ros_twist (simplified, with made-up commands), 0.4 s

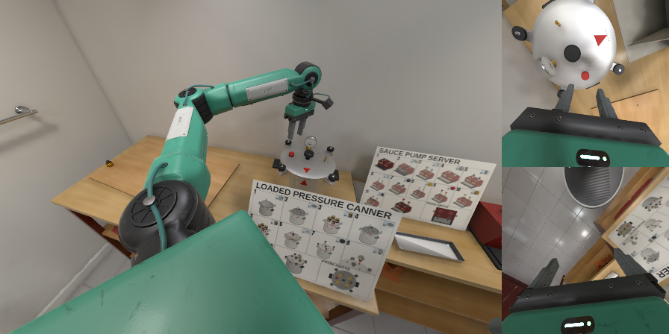R 397 -148 1146, 0 0 -100, 0 100 0, 110. L 567 470 1113, 0 -1 -100, -100 -7 0, 44. Base. Head 57 41. Camera 101 72 1455, 40 63 -66, 84 -54 0

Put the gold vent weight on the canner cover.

right_twist: {linear: {x: 0.002, y: -0.006, z: -0.002}, angular: {x: 0.00, y: 0.00, z: 0.00}}
right_gripper: {position: 0.110}
left_twist: {linear: {x: 0.002, y: -0.006, z: 0.002}, angular: {x: 0.01, y: 0.00, z: 0.00}}
left_gripper: {position: 0.045}
cmd_vel: {linear: {x: -0.064, y: 0.064}, angular: {z: -0.054}}
head: {pan: 0.00, tilt: 0.00}
